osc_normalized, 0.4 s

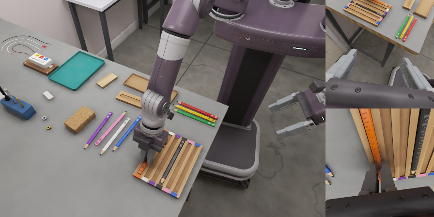R 568 -322 828, 27 -5 -96, 18 98 0, 11. L 387 40 946, 20 -70 -68, -98 -20 -8, 94. Camera 899 -180 1522, -61 -17 -78, -29 96 1

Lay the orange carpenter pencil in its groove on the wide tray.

[0.002, 0.001, -0.002, 0.000, 0.000, 0.000, 0.45, 0.000, 0.000, 0.000, 0.000, 0.000, 0.000, -1.00]
